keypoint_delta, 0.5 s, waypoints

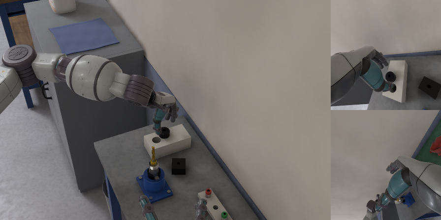R 18 762 541, -11 -17 98, 92 36 16, 119, tips 21 -14 152, 30 130 154, 6 130 155. L -5 1006 1073, 0 100 -1, -52 -1 -86, 62, tips 21 -17 153, 34 -99 155, 9 -100 154. Base. Camera 1123, 0 66 75, 100 0 0

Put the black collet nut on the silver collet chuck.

R500500500t500500500i500500500 L500540500509500514492500486t500492500i500511500m500510500
